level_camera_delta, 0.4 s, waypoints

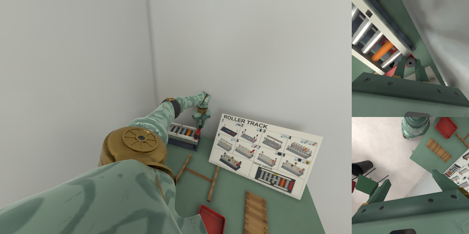R 350 86 -144, 0 100 0, -31 0 95, 110. L 166 483 658, 0 100 0, 97 0 26, 24. Base. Head 72 32. Camera 1404, 0 53 85, 100 0 0

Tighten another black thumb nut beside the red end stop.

R501500501500500500500 L501500500501496500514 B500500500 E496501
